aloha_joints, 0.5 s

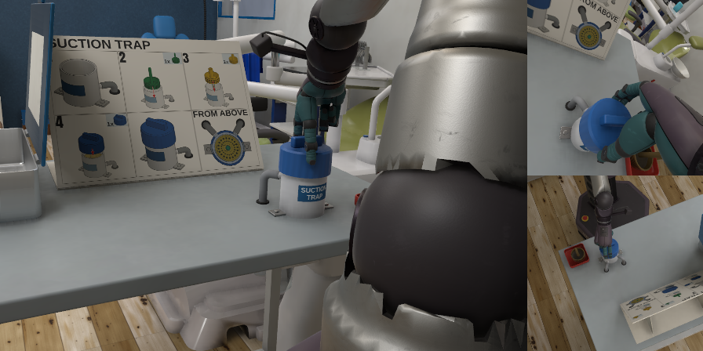R joints 70 28 34 99 -40 24 32, 471 -369 112, 1 0 -100, 72 -70 1, 80, tips 11 -1 125, 25 94 126, 7 94 125, -10 43 56, -22 42 50. Torso joints 625. Camera -52 284 312, 66 -70 -29, -72 -70 5
[1.214, 0.480, 0.589, 1.731, -0.693, 0.412, 0.566, 0.84, 0.011, -0.001, 0.125, 0.025, 0.094, 0.126, 0.007, 0.094, 0.125, -0.010, 0.043, 0.056, -0.022, 0.042, 0.050, 0.625]

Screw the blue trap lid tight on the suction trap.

[1.128, 0.463, 0.506, 1.727, -0.728, 0.442, 0.698, 0.68, 0.018, 0.019, 0.127, 0.023, 0.082, 0.126, 0.006, 0.082, 0.124, -0.011, 0.043, 0.056, -0.022, 0.042, 0.050, 0.625]
